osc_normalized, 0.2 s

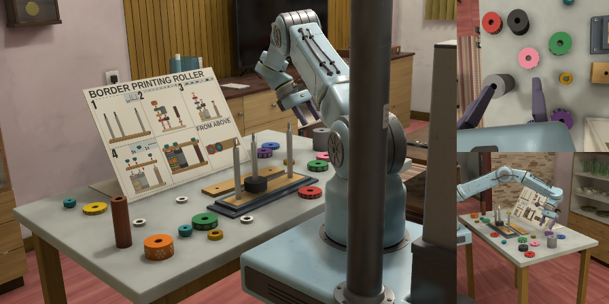R 513 -382 113, -57 -9 -82, -17 99 1, 68. Base. Camera -436 779 489, 71 -64 -30, -68 -73 -5

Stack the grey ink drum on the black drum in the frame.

[0.047, -0.220, -0.013, -0.004, -0.008, 0.179, -0.90, 0.000, 0.000, 0.000]
